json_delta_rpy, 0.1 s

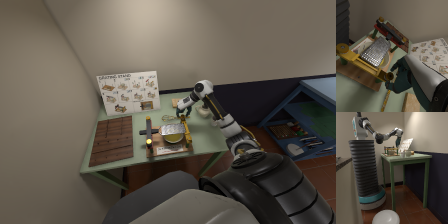R 431 -320 994, 0 0 -100, 29 96 0, 21, tips 15 22 124, 15 72 126, 6 44 74, -10 40 66, -22 39 59. Base. Head -26 49. Camera 62 -39 1548, 59 -28 -75, -43 -90 0

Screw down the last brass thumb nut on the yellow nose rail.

{"arm": {"position": {"x": 1.9, "y": -5.4, "z": 0.2}, "grip": 0.21}}
